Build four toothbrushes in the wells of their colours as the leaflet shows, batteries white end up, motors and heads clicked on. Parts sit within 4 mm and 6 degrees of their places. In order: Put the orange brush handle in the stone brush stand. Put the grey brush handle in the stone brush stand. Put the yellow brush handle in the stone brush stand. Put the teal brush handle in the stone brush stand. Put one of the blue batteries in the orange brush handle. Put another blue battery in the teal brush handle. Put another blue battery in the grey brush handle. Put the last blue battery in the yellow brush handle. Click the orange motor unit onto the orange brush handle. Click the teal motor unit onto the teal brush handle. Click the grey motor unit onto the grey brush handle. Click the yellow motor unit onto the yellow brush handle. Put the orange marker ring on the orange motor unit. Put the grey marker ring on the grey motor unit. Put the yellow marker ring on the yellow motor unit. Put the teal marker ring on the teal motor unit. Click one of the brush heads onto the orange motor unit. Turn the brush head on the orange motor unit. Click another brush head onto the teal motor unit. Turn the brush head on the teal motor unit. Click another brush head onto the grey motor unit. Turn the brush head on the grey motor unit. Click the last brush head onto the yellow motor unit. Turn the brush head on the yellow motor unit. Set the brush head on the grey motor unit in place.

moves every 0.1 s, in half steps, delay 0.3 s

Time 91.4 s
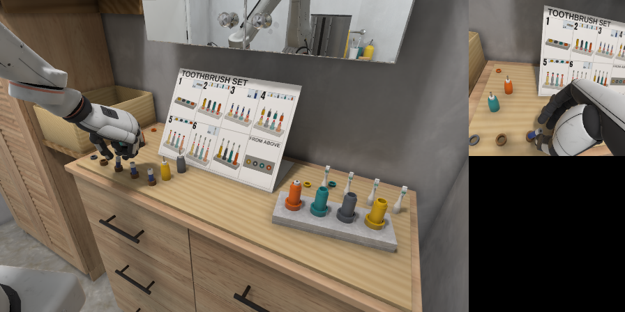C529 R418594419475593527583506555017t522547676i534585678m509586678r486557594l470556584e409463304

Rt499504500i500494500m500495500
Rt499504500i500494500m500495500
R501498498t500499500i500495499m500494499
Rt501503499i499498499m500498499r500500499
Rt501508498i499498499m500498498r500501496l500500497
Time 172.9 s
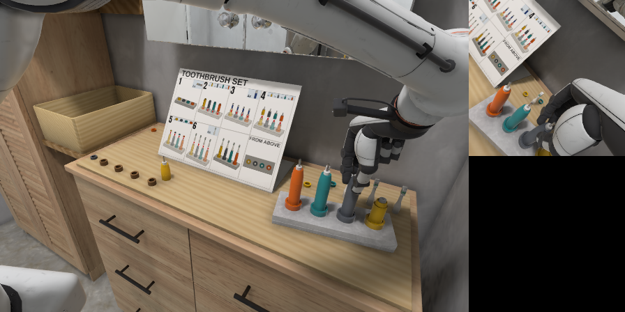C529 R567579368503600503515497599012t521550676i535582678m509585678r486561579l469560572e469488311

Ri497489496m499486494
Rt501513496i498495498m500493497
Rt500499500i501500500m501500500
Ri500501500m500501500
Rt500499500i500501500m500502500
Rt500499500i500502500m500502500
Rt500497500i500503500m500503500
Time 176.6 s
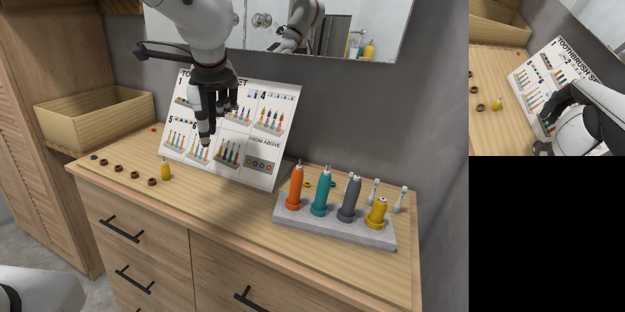C529 R482567401502600500497500600046t521533677i534600678m509600678r486557594l470556585e418464305

R409540533500494502500
R430554526502496501500
R453558518502496501500
R479548507
R496530501
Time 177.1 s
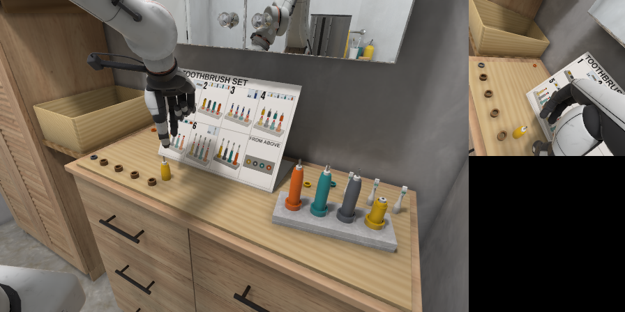C529 R456575411501600499491501600046t521533677i534600678m509600678r486557594l470556585e413463303

hold
R502500500500500502500
hold
Ri500499500
R502504500t500505500i500495500m500496500
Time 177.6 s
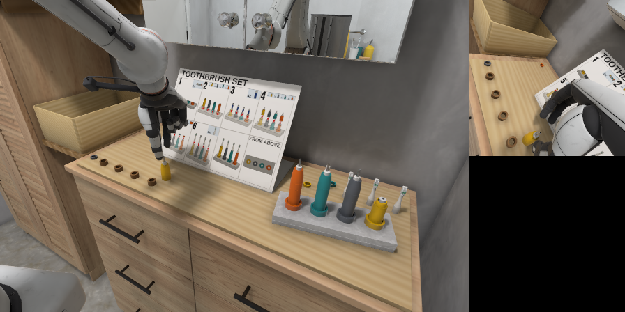C529 R452584413501600500489500599046t521533677i534600678m509600678r486557594l470556585e415464307

R504514499
R504526499i500495500m500496500
R502534500500500502500t500504500i500495500m500496500
R500536500i500495500m500496500
R502536500502500500500t500504500i500495500m500496500
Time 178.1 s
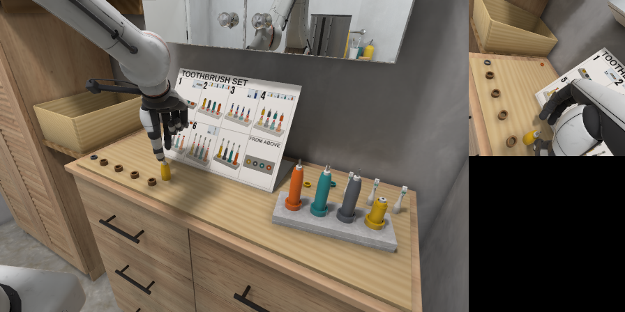C529 R453587413500600500489500599037t522537676i534595678m509597678r486557594l470556585e416464309

R500538498t500504500i500495500m500496500
R500538498t500504500i500495500m500496500
R500528498t500504500i500494500m500496500
Rt500504500i500494500m500496500
Rt499504500i500494500m500496500
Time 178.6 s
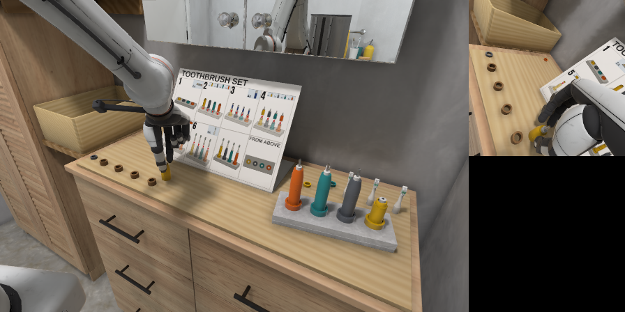C529 R453597414500600500489500599026t522542677i534588678m509591678r486557594l470556585e419466314

Rt499504500i500494500m500495500
Rt500499500i499499499m500495500
Rt500502500i499498499m501500500
Rt501507498i499496499m500499499r500500499l500500499
Rt501513497i499494499m500498499r500500496l500500496
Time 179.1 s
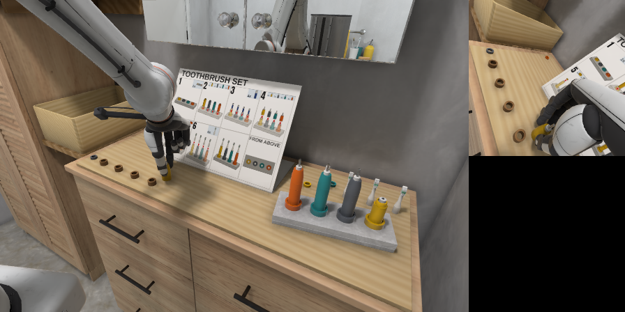C529 R453599413500600500489500599016t521546677i535581679m509585678r486557594l470556585e421466316

Rt501511497m500496498l501500496
Ri499494498r500500496l501501496
Rt501510497i499493498m500495498r500500496l501501496
Rr500501496
R502500500t501511497r500501496l501501497
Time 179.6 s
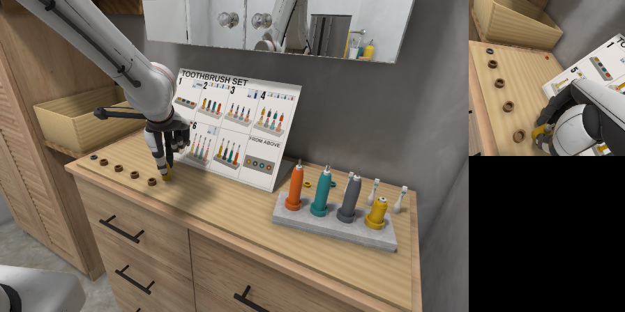C529 R453599413500600500489500599014t521547677i534581679m509585678r486557590l470556581e421466316

Rr500501496l500501497
Rr500501496l500501497
R500500498t502512497r500501496l500501497
R500496498m499495498l500501497
R500484498r499502498
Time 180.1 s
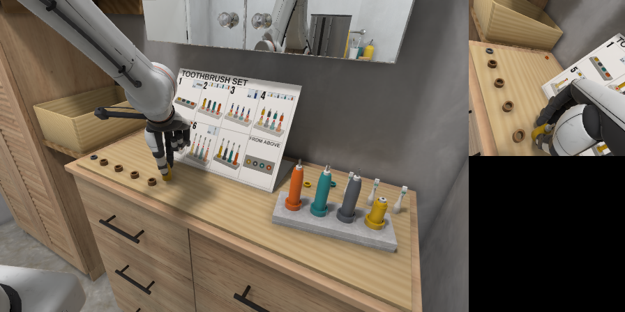C529 R453599414500600500489500599014t521547677i534580679m509585678r486557584l470558576e421466316

R500466498t502512497
R503448497r499502499
R513434495500502500500
R534422489498504500500t502513496i498493497m500494497r500502499
R556416484498506500500
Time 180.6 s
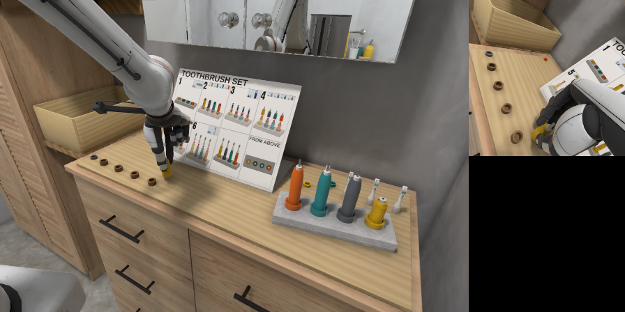C529 R453594413500600501489499599013t521547677i535580679m508585678r486559580l469559573e419466314

R579430476500508500500
R592446471500508500500m500494498
R601462469498508500500
R603472468498508500500
R605476466498510500500
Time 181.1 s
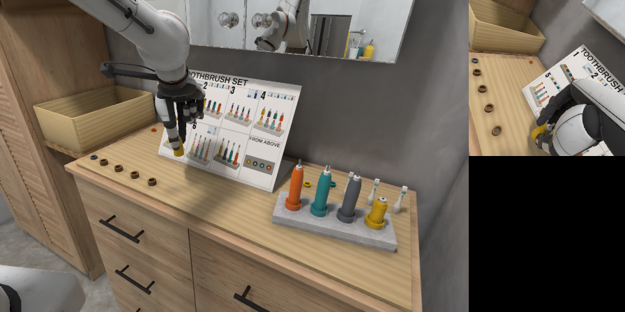C529 R469574408500600501495499600013t521548676i534580678m509584677r486561579l469559572e416464305

R602476464498510499500
R602474464500510498500
R602472464500510498500
R602472464500512498500
R600472465498512499500
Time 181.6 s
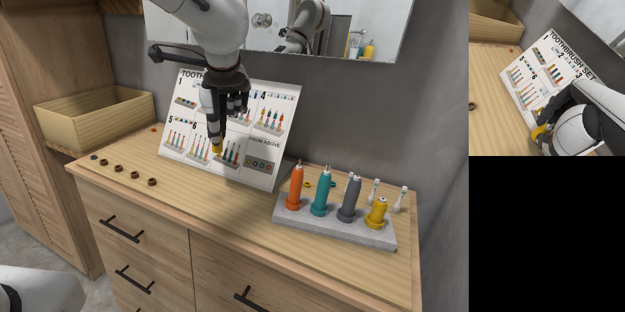C529 R494567400500600501503499600013t521548676i534580678m509584678r486561579l469559572e422465308

R598472463498512499500
R600472463500512498500
R598474461500510498500
R598474461500510498500
R596476462500510498500
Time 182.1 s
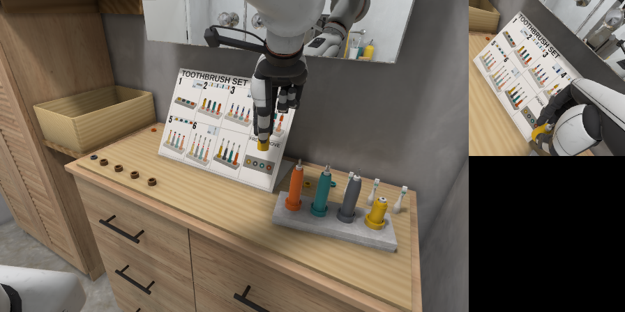C529 R522560390500600500513500599013t521548676i534580678m509584678r486561579l469559572e434468310

R596478462500510498500
R599484459500510498500
R597490457500508498500
R598496453500508498500
R593508452500508498500
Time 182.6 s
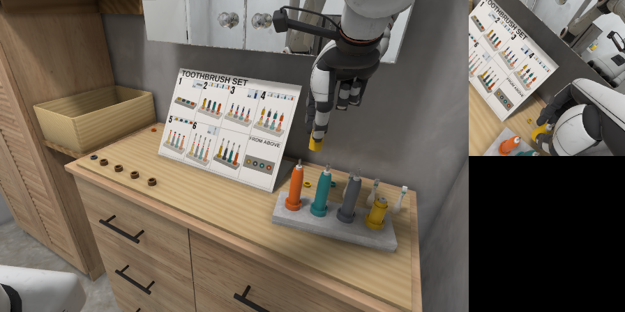C529 R552553378499600500523500597013t521548676i534580678m509584678r486561579l469559572e452476312

R587528453501506498500
R576548458501506498500
R554566470500506498500
R533572482
R515560492500502498500
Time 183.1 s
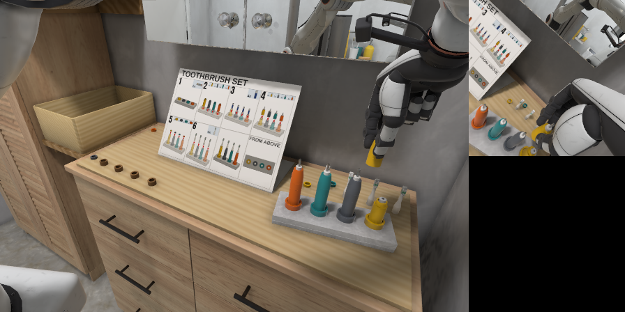C529 R575557366499600500529500596013t521548676i534580678m509584678r486561579l469559572e468488311

R503538497
R498518500501502496500
hold
hold
R498498500500500500500
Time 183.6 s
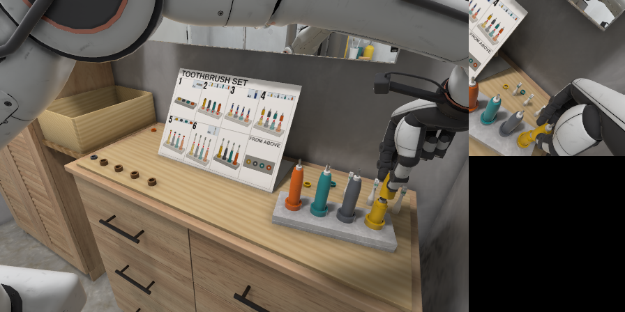C529 R582572363499600500531500595013t521548676i534580678m509585678r486561579l469559572e476496310

hold
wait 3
R496496499
hold
hold
hold
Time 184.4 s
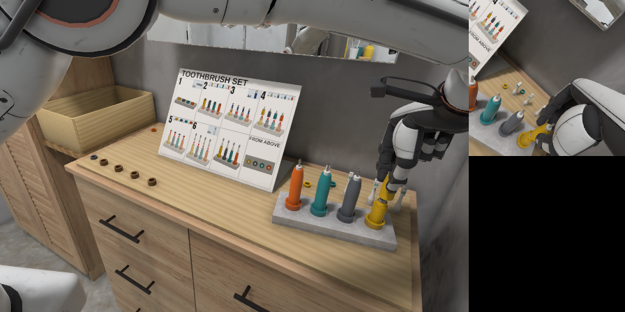C529 R582573363500600500532499595013t521548676i534580678m509584678r486561579l469559572e475495310

R496498501
R497498503502500501500
R497498503504500501500
R498502500504500501500
R496506501
R498508500
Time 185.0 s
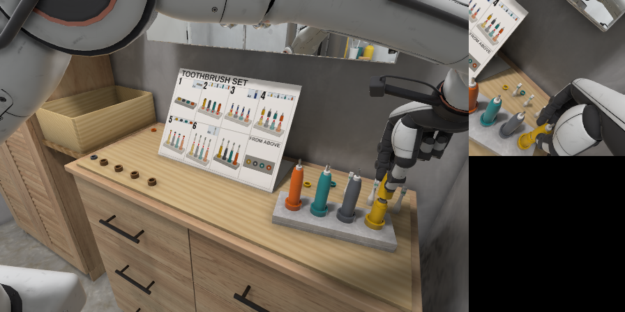C529 R581572363500600502532499595013t521548676i534580678m509585678r486561579l469559572e475495310

R498508500
R498508499
R498508499m500493497
R498508499
R498508500
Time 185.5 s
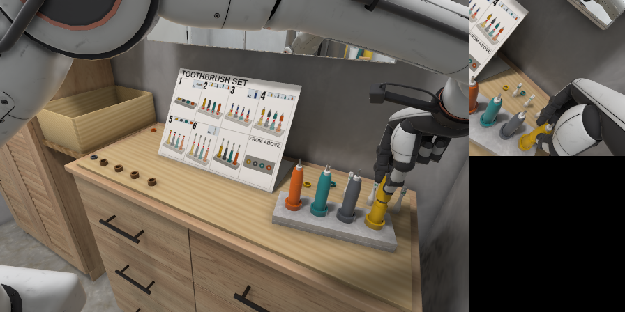C529 R581574364499600503532497595013t521548676i534580678m509585678r486561579l469559572e476495310

R498508500
R498508500
R496508499
R496506499
R498502500
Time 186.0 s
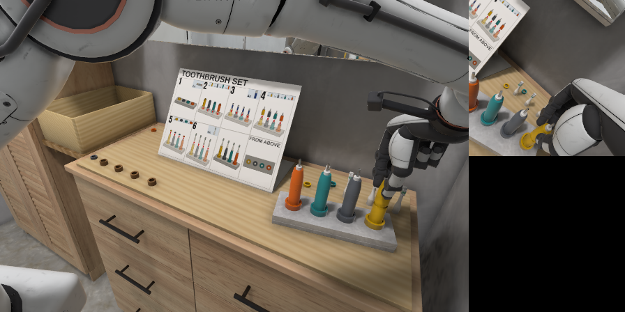C529 R581577364499600503532497595013t521548676i534580678m509584678r486561579l469559572e476496310

R498498500
hold
hold
hold
hold
hold
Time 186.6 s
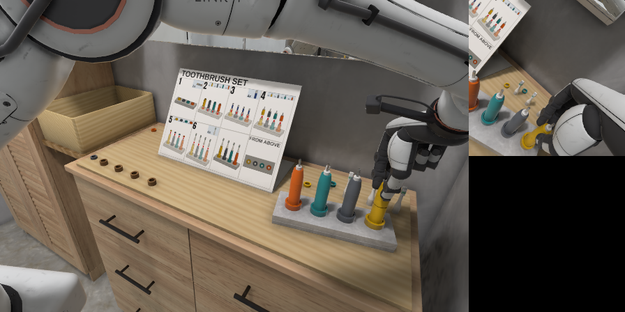C529 R581578364499600503532497595013t521547676i534580678m509584678r486561579l469559572e476496310

R498500499t503520494i498490497m499490495r500500501
R498506499t503527491i497487496m499486494
R500510500t504528490i497486495m499486493
R498514500r500500499
R498518499
R498524499
R498528499
R496530499t503528490i496486494m500488495
R496534499
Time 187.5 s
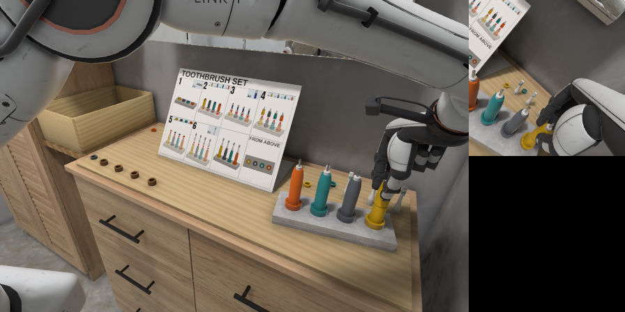C529 R581578364500600503532497595012t521548676i535579678m508584677r486561580l469559572e476496310

R498540499
R498544499
R496548499
R498500500498500500500
hold
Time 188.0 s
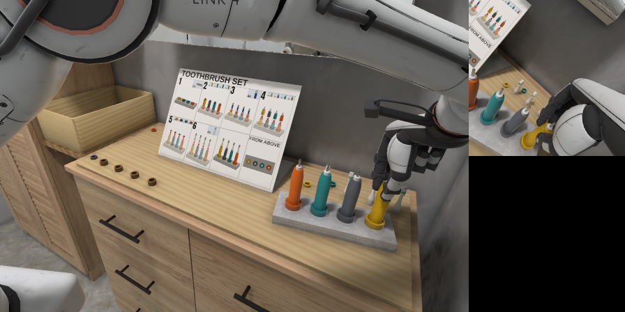C529 R581579363501600504532496595011t521549676i534579678m509584677r486561580l469559572e476496310

hold
hold
hold
hold
R498498500
hold
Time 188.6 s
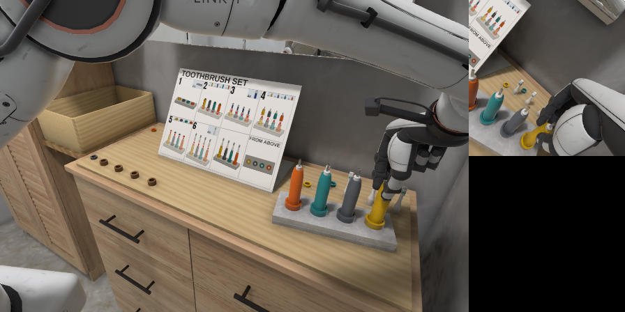C529 R581579364500600503532497595012t521549676i534579678m509585677r486561580l469559572e476496310

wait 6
Rt503519494i497490496m499491496
Rt501506499i499497499m500497499
Rt500499500i500501500m500501500
Rt500499500i500501500
Rt500499500i500502500m500502500
Rt500498500i500502500m500502500
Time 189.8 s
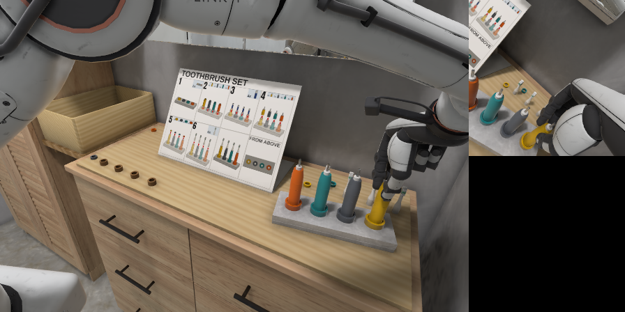C529 R581578364500600503532497595013t521548676i534580678m509585677r486561580l469559572e476496310

Rt500494500i500508500m500507500r500499502l500499502
Rt501486500i499518499m500514500r500499505l501498505
Rt501487500i499517500r500498505l500498504
Rt501492500i499511500m500507500r500498509l501498507
Rt500498500i500503500m500501500r500498507
Rr500499507l501500504
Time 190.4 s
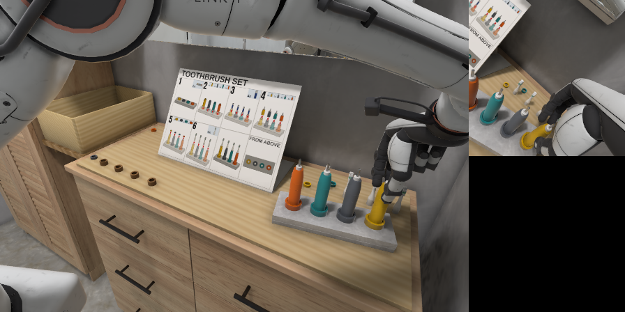C529 R581579364500600503532497595037t521537676i534594678m509597678r486560583l469557575e476496310

R498494499l501500502
R496478499r500500503l500500503
R496458499500500502500
R498432499l500500502
R498422499
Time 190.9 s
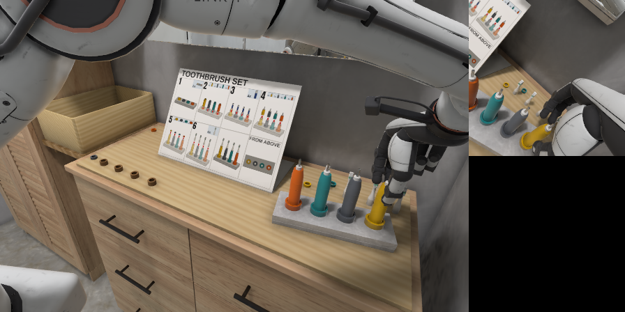C529 R581577364500600503532497595046t521533676i534600678m509600678r486557593l470556582e476495310

R498446499
hold
R498502500
hold
hold
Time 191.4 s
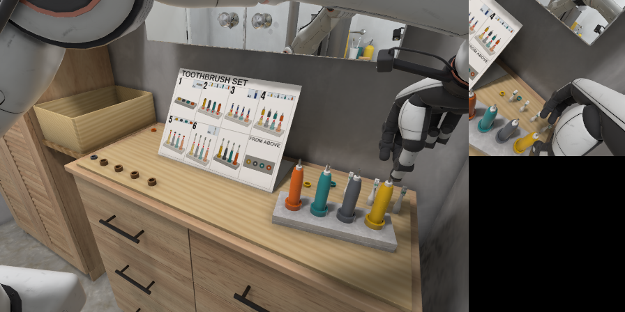C529 R581564363500600503532497595046t521533676i534600678m509600678r486557594l469556584e474493309

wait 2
Rt500494501i499508502m500493496
Rt500479503i496525504m498476479
Rt500464501i494537501m499462451
Rt500460498i490536497m500473445
Rt500471496i491524495m502488453
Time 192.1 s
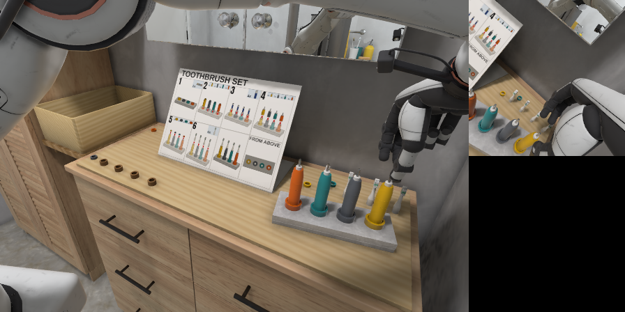C529 R581564364499600503532497595053t521526678i533610680m508590671r486557594l469556584e474494309

Rm501497479
Rm501498491
Rm500500496
R496494501t501503501i500496501
R491480504t500508501i500491501
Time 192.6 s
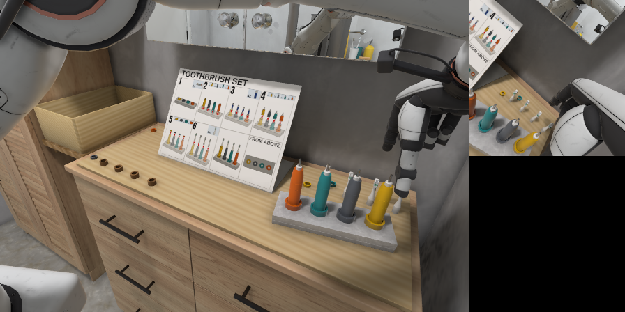C529 R581564364499600503532497595098t521485675i522647677m509561609r486557594l469556584e474494309

R478464512t500511501i500488501
R451460527t500512500i500490499
R424466542500502498500t500512500i500490499
R408478552t500513500i500489500
R404490555500504500500t500513500i500487500
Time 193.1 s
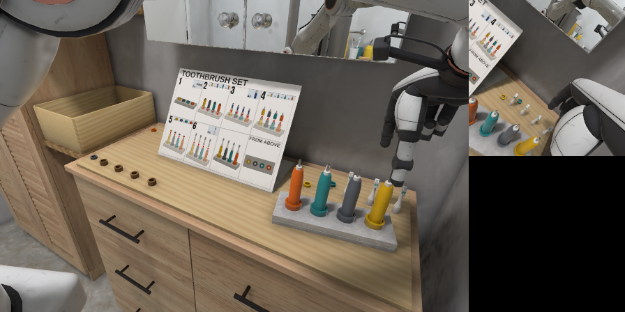C529 R578559365499600503532497595083t521494677i522635678m509562606r486557594l469556584e473492310

R406500554t500512500i500487500
R404502555500502500500t500511500i500488495
R402504555500502500500t500510498i500488487
R402506555t500510492i502488479
R404506555500502502500t501510485i502489484
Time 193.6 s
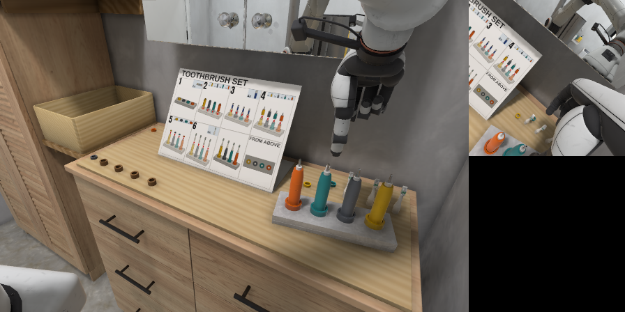C529 R552556381501600503535497594052t521515677i522614677m509562606r486557594l469556584e449474312

R404506555t501507485i502490492
R406504552500500500500t500503491i500496498
R404506553500500500500t501506492i500496500
R404504553
R402504555t501505497i500499500
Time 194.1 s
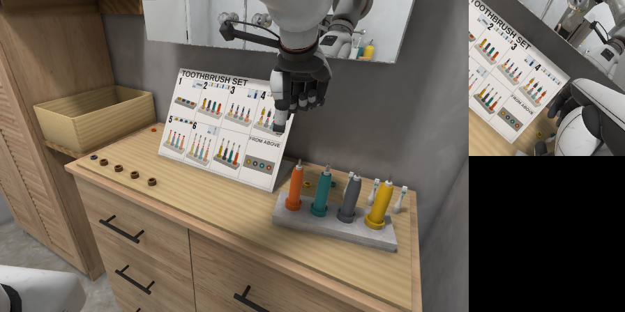C529 R529558395500600503537497593029t523529661i524597657m509562606r486557594l469556584e436469311

R404504553500498500500t500502500i501496498m500500498r500500499l501500499
R404504553t500499499i500499500m500500499r499500500l501500500
R404504553500496500500t501501499m500500501
R406504552t501504499m500500501
R406504552502496501500t501507498i501496498m500500499r500500498l500500499
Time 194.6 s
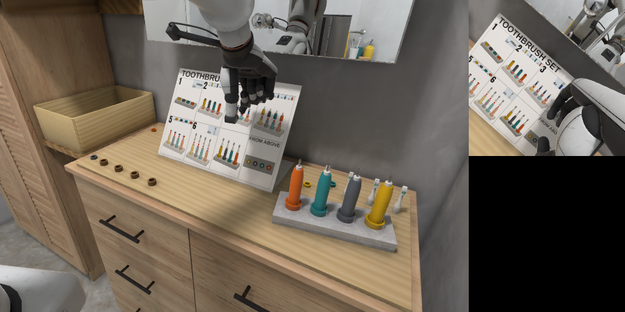C529 R503560410501600503536497593022t523535656i524594656m509562605r486557594l470556584e424465310

R404502553502496501500t500504500i500500499m500501500r501500500l500500501
R404504553t500501500i500501500m500500501
R404502553502498500500r500500501
R404504555
R406504554
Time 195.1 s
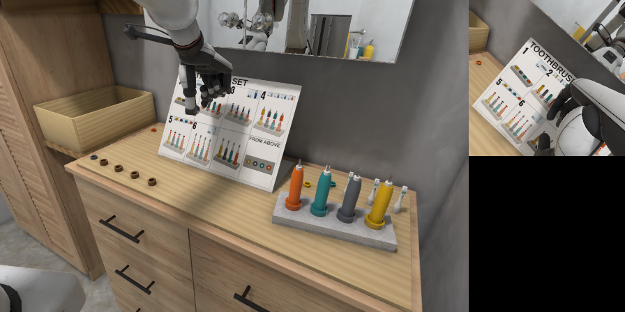C529 R478562425501600503534497594017t524540654i525593655m509562605r486557593l470556584e417465309

R409506558
R408508560
R412512561500502502500
R415514563500504502500
R418518566502506500500
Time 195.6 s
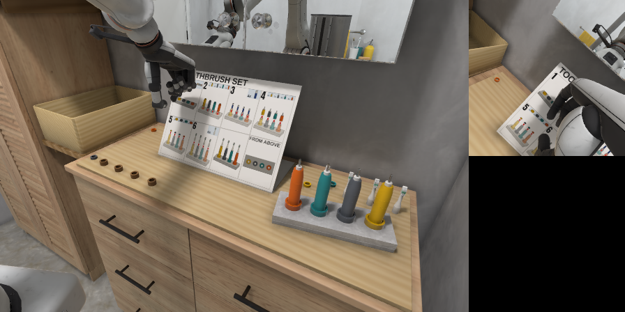C529 R452563441502600503533497594018t524539654i524595656m509562606r486557594l470556585e415465313

R423520571502506500500
R430526575502506501500
R440532581502506501500
R455540583502508500500
R470546586504508499500
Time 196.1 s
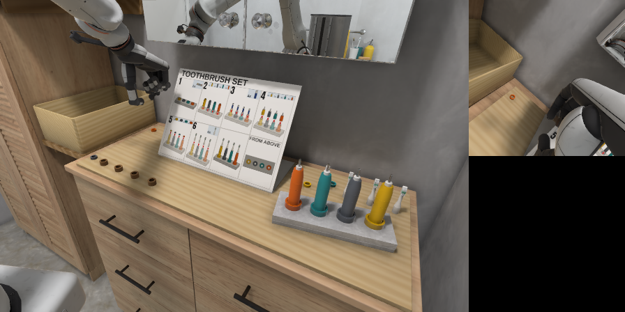C529 R430568460502600502537497593018t524539654i524595656m509562606r486557594l470556585e412469328

R484556584504508499500
R494564584502508501500
R499572579502506501500
R502578567504504499500
R502584551504504499500
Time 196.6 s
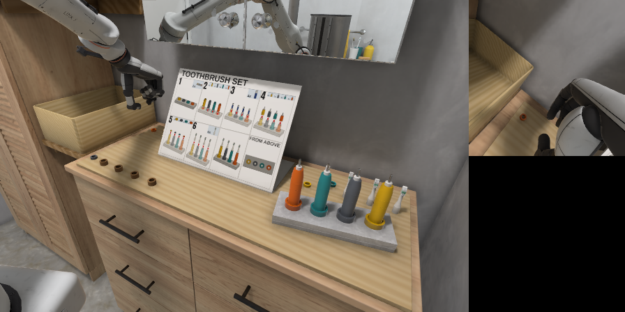C529 R421581484503600501544498590018t524539654i524595656m509562606r486557594l470556585e409482351

R502578534
R504560517504502499500
R505540505
R504518499
hold
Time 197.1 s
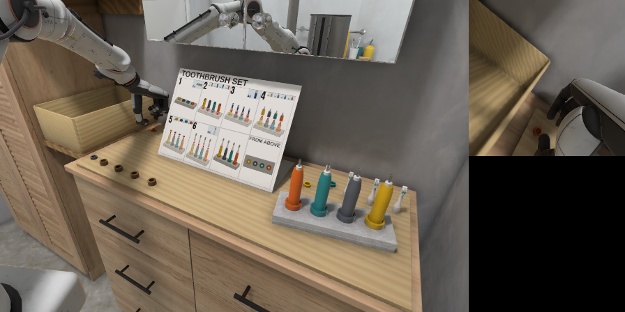C529 R420603499503600501547498588018t524539654i524595656m509562606r486557594l470556585e408501369

hold
hold
hold
R505498497
hold
R503498497
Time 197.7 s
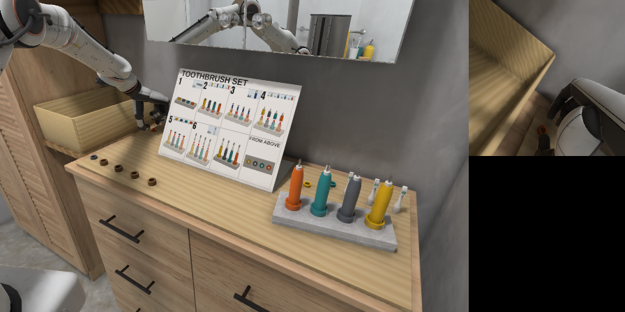C529 R420606499503600502547496588018t524539654i524595656m509562606r486557594l470556585e408503371

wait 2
R502500500
R502502500502502501500
R500504500
R500506500
R500508498
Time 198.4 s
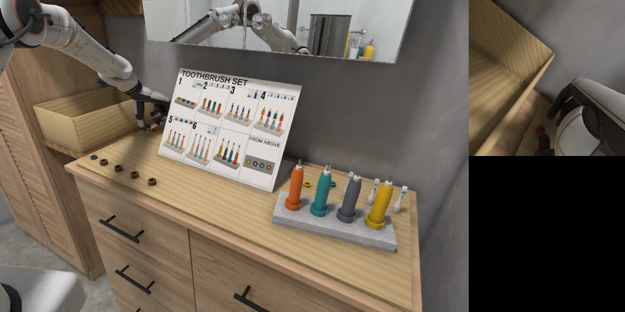C529 R421607499503600503548496588018t524539654i524595656m509562606r486557594l470556585e408503371

R501508498
R501508498
R501508498
R500508498
R500508498
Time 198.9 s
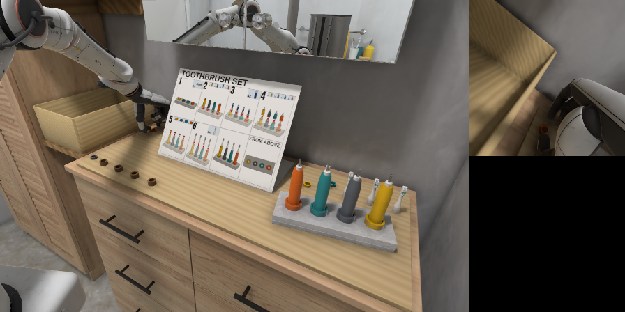C529 R421609499502600503548496588018t524539654i524595656m509562606r486557594l470556585e408504371

R501506498
R501498498
hold
hold
hold
hold
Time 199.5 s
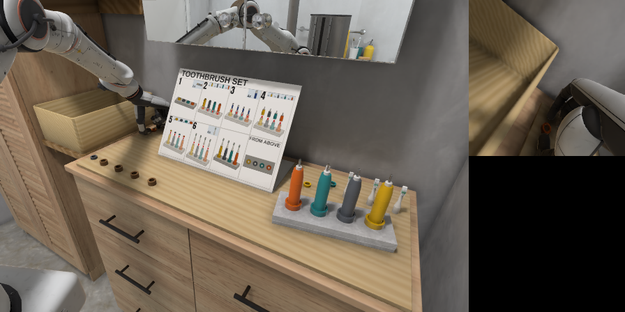C529 R421611499502600503548496587018t524539654i524595656m509562606r486557594l470556585e408505372

Rt500500501
Rt500501501
Rt500506500i500495500
Rt500505500
Ri500495500
Ri501495500
Ri501495500
Rt500502500i501495500
Rt500503500i500495500
Rt500504500i500495500
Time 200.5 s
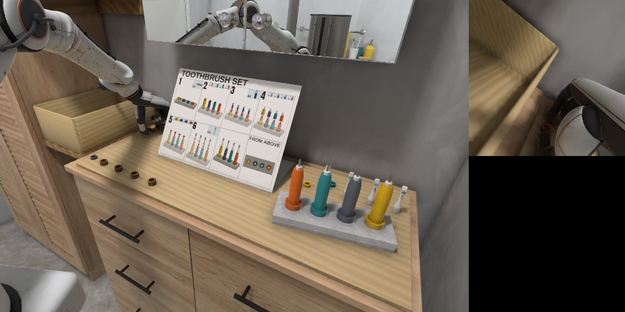C529 R421611499502600503548496588010t524543655i525589657m509561606r486557594l470556585e408505372

Rt500504500i500495500
Rt500501499i500498499m500500499r500500499l500500499
Rm500500496r500500496l501500496
Rm500499495
Rt501503499i501497499m500500495r500500496l501501496
